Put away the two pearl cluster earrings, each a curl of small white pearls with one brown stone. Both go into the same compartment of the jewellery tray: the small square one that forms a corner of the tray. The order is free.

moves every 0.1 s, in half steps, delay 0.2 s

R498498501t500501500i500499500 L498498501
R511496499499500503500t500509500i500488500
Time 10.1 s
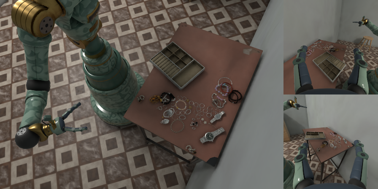C566 R437647293591507541542479412083t500451596i500549597e380666332 L521641413490507401401504510083t500550596i500451597e469661472

R531494495498502505500t500512500 L498496501
R558490491498504510500t500511499i500490499 L498490501
R579488487498506514500t500508499i500490499 L498486501
R593486484500506518500t500506500i500489500 L498484501
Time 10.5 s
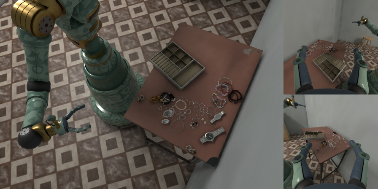C566 R442646292591510540542480411067t500460597i500538597e381665330 L521640413490507401401504510083t500550596i500451597e469661472

R598484481498506519500t500505500i500489500 L498480501
R601482482498508519500t500505500i500495500 L498476501
R601484482498508519500t500506500i500496500 L497474504
R601484482498506519500t500500501 L497474504
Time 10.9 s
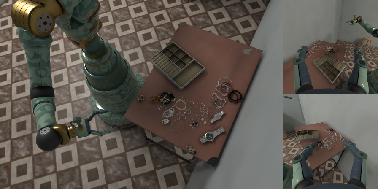C566 R463643288590523536540484410047t500468596i500527597e389661320 L521636413490507401401504510083t500550596i500451597e470660473

R601482482498506519500t500505500i500484497 L498472501
R601482482496508518500t500502500i500499500 L498472501
R601484482496508518500t500503499 L498472501
R601484482498508519500t500502500i500507501 L498474501
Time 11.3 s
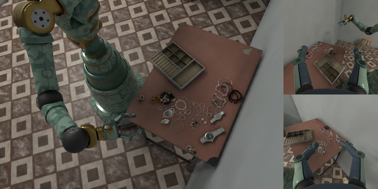C566 R486640284588536531537489408034t500473597i500518596e403653310 L521631413490507401401504510083t500550596i500451597e472658474

R601482482498506519500 L498476501
R597482484497506517500 L496478502
R591482485497506517500 L496482502
R574486487498506514500 L496486502
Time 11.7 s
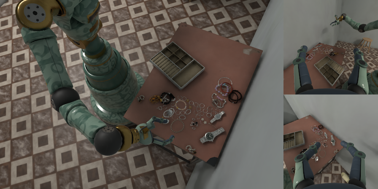C566 R508638280583549526534492406037t500475596i500524597e424641306 L521626413490507401401504510083t500550596i500451597e475656474

R554488491498504510500 L498490501
R529492496498502505500
hold
R498498501500502500500
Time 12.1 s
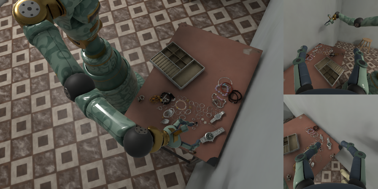C566 R523635277579557523532495405037t500476597i500524597e442625308 L521623413490507401401504510083t500550596i500451597e476655475

hold
hold
hold
R495498503 L496498502
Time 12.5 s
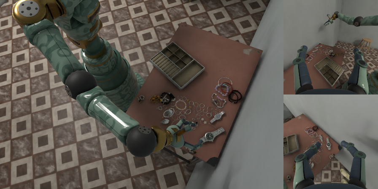C566 R524635277579557522531495405037t500476597i500524597e444622309 L521623413490507401401504510083t500550596i500451597e476655475

R491498505 L494496501
hold
hold
R496498502
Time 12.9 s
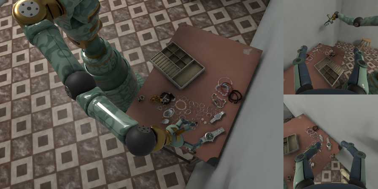C566 R523635277579557522531494405037t500476597i500524597e443623309 L521623413490507401401504510083t500550596i500451597e476655475

hold
hold
R496504502 L498502501
R496512502e506512504 L498512501e504514498
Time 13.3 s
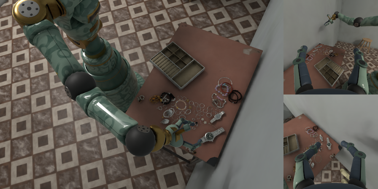C566 R523635277579557522531495405037t500476597i500524597e443624309 L521623413490507401401504510083t500550596i500451597e476655475

R496522502e508528503 L498524501e505526497
R496532502e507540501 L497532499e505536497
R496540502e507546501 L497538499e504540498
R496548502e507550501 L498548501e501544497
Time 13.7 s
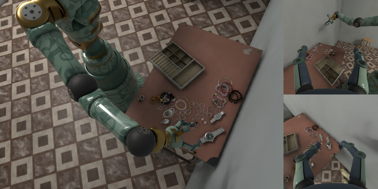C566 R523639277579557522531495405037t500476597i500524597e444627309 L521627413490507401401504510083t500550596i500451597e476658475

R496548502e504548500 L498546501e500544496
R496542502e504544500 L498540501e503540496
R496534502500500500500e506540499 L496534500e504538498
R496536502e505542497 L496536500e504538498
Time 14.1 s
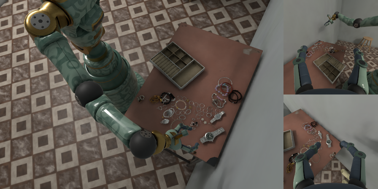C566 R523650277579557522531495405037t500476597i500524597e444639309 L521637413490507401401504510083t500550596i500451597e475667474

R498536501e505542497 L498536501e504538500
R498538501e505544497 L498538501e504540500
R496536502e505546497 L498538501e505540497
R496540502e504546498 L497540499e504542498
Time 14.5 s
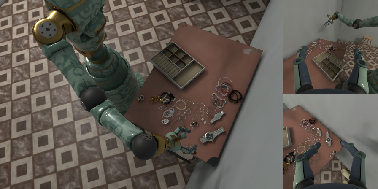C566 R524658277579558523531495405037t500476597i500524597e444649308 L521645413490507401401504510083t500550596i500451597e475676474

R496540502e505546497 L497538499e504540498
R496536502e505544497 L498536501e505540497
R498534501e505542497 L498534501e506538499
R498538501e505544497 L498538501e504540500
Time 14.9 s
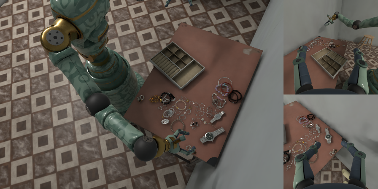C566 R523667277579558523531495405037t500476597i500524597e445660308 L521654413490507401401504510083t500550596i500451597e476685474

R496538502e505546497 L498540501e504542498
R496536502e505546497 L497538499501500502500e504540498
R496536502e505544497 L496536500e504540500
R498538501e505546497 L496538502e504540498
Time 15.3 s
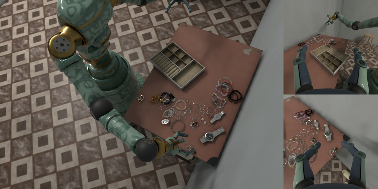C566 R523675277579558523531495405037t500476597i500524597e445671307 L521663413490507401401504510083t500550596i500451597e476694474

R498536501e507544496 L498536501e504542498
R496536502e505546497 L498536501e504540498
R496536502e505546497 L498538501499500498500e504540498
R496536502e505546497 L497538499e504542498
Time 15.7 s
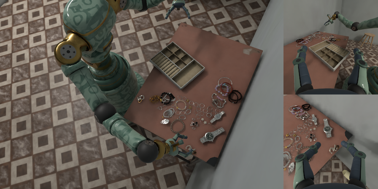C566 R524684277579558523531495405037t500476597i500524597e445681306 L521671413490507401401503510083t500550596i500451597e476703473

R498532501e506544495 L496532500e506540499
R497524499e508540494 L496522502e512536501
R496512500e507526496 L498514501e509522500
L498504501
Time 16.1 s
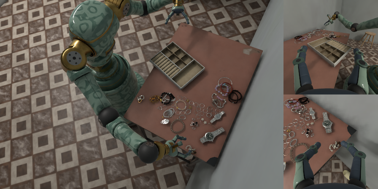C566 R523692277579558523531495405037t500476597i500524597e446692306 L521679413490507401401504510083t500550596i500451597e476712473

hold
hold
hold
hold
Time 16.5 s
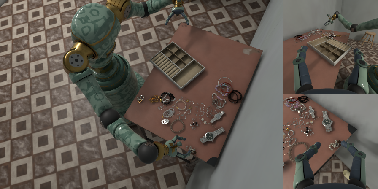C566 R523692277579557522531495405037t500476597i500524597e447695305 L521680413490507401401504510083t500550596i500451597e477715474

R504510500500498500500t500498500i500502500
R510524497500496500500
R513532495499494498500
R514536493501494497500
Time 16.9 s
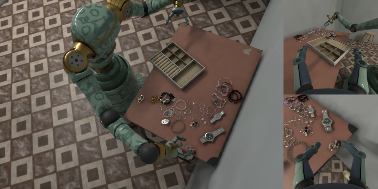C566 R524694277578558523532495405039t500475597i500525597e447695305 L521680413490507401401504510083t500550596i500451597e477715473

R509534495502496499500
R504530498500498500500
R500522500
R498514501
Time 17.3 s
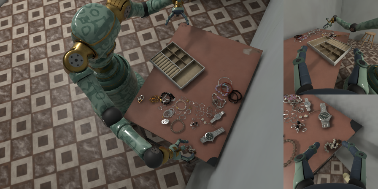C566 R527702276578557527535495407041t500474596i500526597e449694306 L521680413490507401401504510083t500550596i500451597e477715473

hold
hold
hold
Rt500505500i500495500
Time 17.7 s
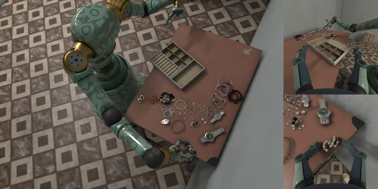C566 R527704276578557526536495407041t500474596i500526597e449695307 L521680413490507401401504510083t500550596i500451597e477715473

hold
Ri500495500
Rt500505500i500495500
Rt500505500i500495500
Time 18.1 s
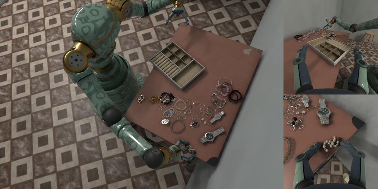C566 R527704276578557527536495407035t500476597i500522597e449695307 L521680413490507401401504510083t500550596i500451597e477715473

Rt500505500i500495500
Rt500506500i500495500
Rt500506500i500495500
Rt500506500i500495500
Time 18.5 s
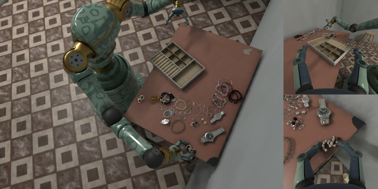C566 R527704276578557527536495407027t500479597i500517597e449695307 L521680413490507401401504510083t500550596i500451597e477715473

Rt500506500i500495500
Rt500506500i500495500
Rt500507499i500495500
Rt500504498i500496498
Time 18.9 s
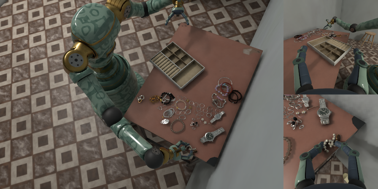C566 R527704276578557527536495407016t500484597i500512597e449695307 L521680413490507401401504510083t500550596i500451597e477715473

Rt500507497i500490495
Ri500489495
Rt500506498
Rt500503499i500497499
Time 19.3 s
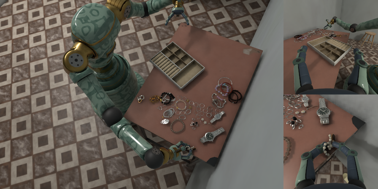C566 R527704276578557526536495407004t500490595i500505595e449695307 L521681413490507401401504510083t500550596i500451597e477715473

Rt500501500i500501501
hold
hold
Ri500498500
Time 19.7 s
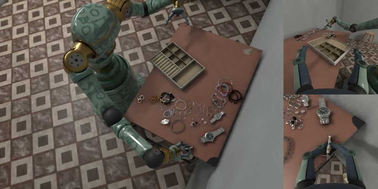C566 R527704276578557526536495407000t500492595i500503594e449695307 L521680413490507401401504510083t500550596i500451597e477715473

hold
R498496501t500501500i500499500
R498488501t500502500i500499500
R497478504
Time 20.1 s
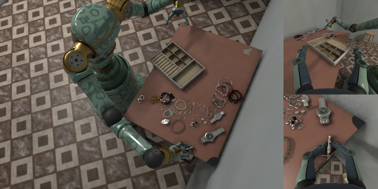C566 R527704276578557526536495407000t500492595i500503595e449695307 L521680413490507401401504510083t500550596i500451597e477715473

R494466505i500498499
R490460512t500502499i500497499
R484458522
R482464522
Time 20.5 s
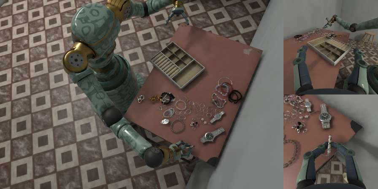C566 R527699276578557526535495407000t500493595i500503595e449694306 L521680413490507401401504510083t500550596i500451597e477715473

R485474519
R489482514
hold
R496498502500498500500
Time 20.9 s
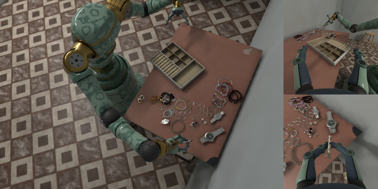C566 R524693281578557526535495407000t500493595i500503595e447696306 L521680413490507401401504510083t500550596i500451597e477715473

hold
hold
R498494501 L496496500
R498484501e503484501 L496486500499500498500e502490499
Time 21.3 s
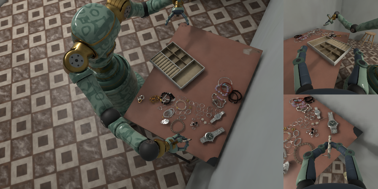C566 R524692281578557527536495407000t500493595i500503595e447696306 L521680413490507401401504510083t500550596i500451597e477715473

R498472501e502470504 L496474502e502476499
R498462501e501456506 L496464502e502464499
R496454502e503448505 L498454501e504458500
R496444502e503444505 L498446501e509452500
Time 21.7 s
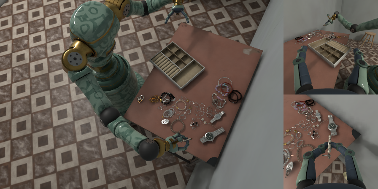C566 R524688281578557527536495407000t500493595i500503595e447693306 L521677413490507401401505510083t500550596i500451597e477712474

R497450499e503446505 L498452501e505454502
R497458499e501450506 L498458501e503458501
R498462501499500498500t500502500e501454506 L497462499e501460497
R498460501e501452506 L497460499e501458497
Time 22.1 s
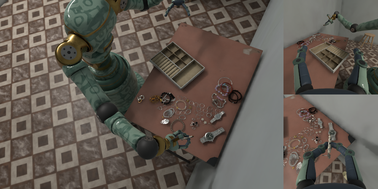C566 R523677281578557527536495407000t500493595i500503595e447682307 L521666413490507401401505510083t500550596i500451597e478703474

R498458501i500497499e501448506 L498458501e502456499
R496456502t500503499e501446506 L498456501e502456499
R496458502i500496499e501446506 L498456501e502456499
R498458501i500496498e503446505 L497458499e500456500
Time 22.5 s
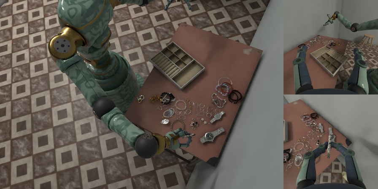C566 R524668281578556527536494407000t500493596i500503595e447671308 L521657413490507401401505510083t500550596i500451597e478694474

R498460501e503446505 L497458499e500458500
R498458501e503446505 L498458501e502456499
R496458502e503446505 L498458501e502456499
R496456502e503444505 L498456501e502456499
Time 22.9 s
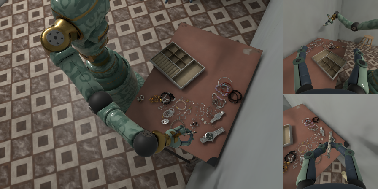C566 R524659281578557527536494407000t500493596i500503595e447660309 L521648413490507401401505510083t500550596i500451597e477684474

R497458499501500502500e503444505 L497456499e502456499
R497462499e503448505 L497462499e502460499
R498468501e503454505 L498468501e499464498
R498478501e502460508 L498478501e495468496
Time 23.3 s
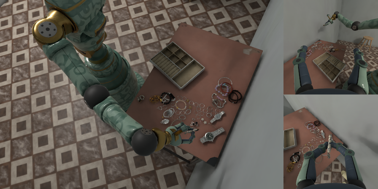C566 R524651281578557527536495407000t500493596i500503595e447649310 L521639413490507401401505510083t500550596i500451597e477675474

Le496482497
hold
hold
L497494499500500500500
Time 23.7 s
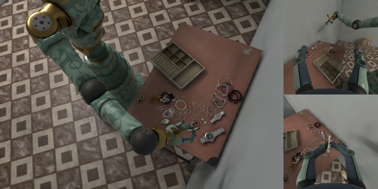C566 R524647281578557527536495407000t500493596i500503595e447641312 L521636413490507401401505510083t500550596i500451597e476669474

hold
Rt500504499i500495498
R496502518499502503500t500508496i500489494
R495510538500506504500t500511494i500485491
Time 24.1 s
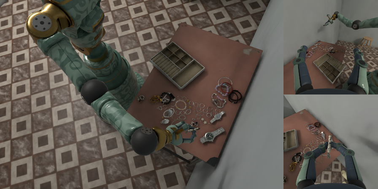C566 R524647281578557527536495407000t500493596i500503595e447642312 L521635413490507401401504510083t500550596i500451597e476669474

R494520564499508507500
R492526582501508511500i500485491
R492530594499510512500t500509496
R493532600500510513500
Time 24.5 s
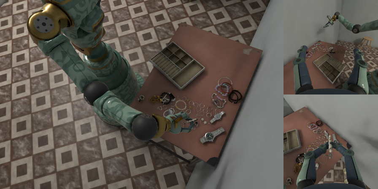C566 R523651291576561523532496405000t500495595i500502595e446650315 L521635413490507401401505510083t500550596i500451597e476669474

R492534603500510513500
R492534603500512513500
R493534602500512513500
R494534602500510513500
